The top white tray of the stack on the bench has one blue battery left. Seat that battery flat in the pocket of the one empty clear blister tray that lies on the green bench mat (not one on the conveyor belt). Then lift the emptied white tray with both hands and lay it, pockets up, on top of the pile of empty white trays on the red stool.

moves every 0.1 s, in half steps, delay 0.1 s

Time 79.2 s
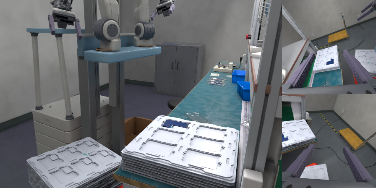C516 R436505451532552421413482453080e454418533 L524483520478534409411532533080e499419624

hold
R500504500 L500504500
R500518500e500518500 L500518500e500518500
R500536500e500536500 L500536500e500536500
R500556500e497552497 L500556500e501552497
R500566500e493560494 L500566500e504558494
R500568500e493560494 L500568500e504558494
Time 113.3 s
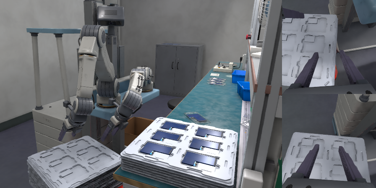C516 R417620481455577545571500571054e451507487 L464619482455583533559500580058e500559534

hold
hold
hold
hold
hold
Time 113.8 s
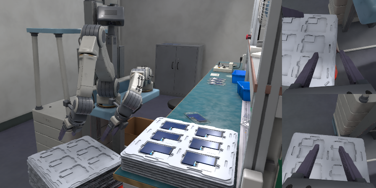C516 R417619481455577546571500571054e452506488 L464619482455583533559500580058e500559534

hold
hold
hold
hold
hold
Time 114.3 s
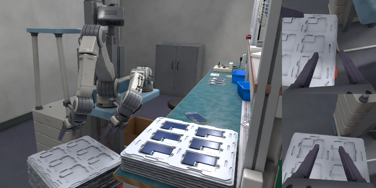C516 R417619481455577546571500571054e452506488 L464619482455583533559500580058e500559534

done
